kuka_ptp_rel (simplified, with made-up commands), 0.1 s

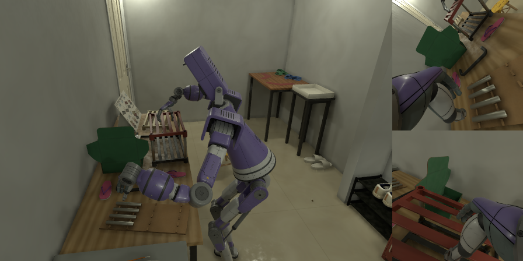R joints 46 80 -14 103 100 -62 0, 473 -349 257, -8 28 -96, 95 32 1, 74, tips 15 3 125, 21 92 125, 4 93 125, -13 91 121. L joints 41 54 6 96 83 -81 -70, 500 382 191, 33 10 -94, -37 93 -3, 30, tips 15 -24 124, 21 -69 125, 4 -70 125, -13 -70 122. Torso joints 430. Base. Camera 43 1238 955, 12 -89 -43, -99 -13 -1

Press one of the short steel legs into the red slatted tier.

R: PTP_REL {A1 3.23, A2 -0.63, A3 0.05, A4 -0.24, A5 -0.24, A6 -3.06, A7 1.12}
R: GRIP(70.9)
R: SET_index({index_x 0.0, index_y -1.3, index_z 0.0})
L: PTP_REL {A1 4.88, A2 -2.49, A3 -5.18, A4 -3.98, A5 -0.54, A6 -2.38, A7 -1.08}
L: GRIP(30.5)
